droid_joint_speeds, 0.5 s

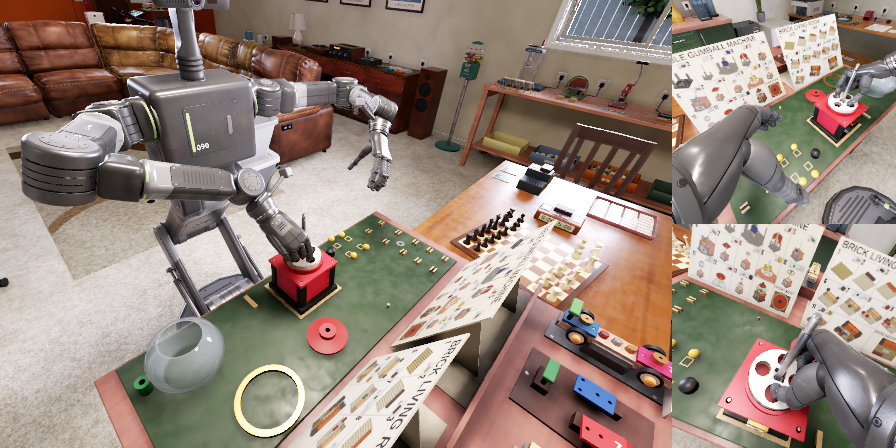R joints 102 30 -114 114 -134 53 -68, 473 -11 140, 0 34 -94, 100 0 0, 15, tips 15 25 124, 16 65 125, 7 45 62, -10 43 56, -22 42 51. L joints 81 83 -75 112 115 -52 13, 412 272 241, -18 -51 -84, -94 34 0, 96, tips 15 16 122, 21 -109 122, 4 -109 124, -13 -110 120, -28 -105 102. Torso joints 304. Base. Camera 918 -409 680, -53 61 -59, 72 69 7

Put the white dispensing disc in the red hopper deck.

[-0.05, -0.01, -0.01, -0.02, -0.06, -0.01, 0.02, 1.00, 0.000, 0.000, 0.000, 0.000, 0.000, 0.000, 0.000, 0.000, 0.000, 0.000, 0.000, 0.000, 0.000, 0.000, 0.000, 0.00, 0.00, 0.00, 0.00, 0.00, 0.00, 0.00, 0.00, 0.000, 0.000, 0.000, 0.000, 0.000, 0.000, 0.000, 0.000, 0.000, 0.000, 0.000, 0.000, 0.000, 0.000, 0.000, 0.000, 0.000, 0.000, 0.000]
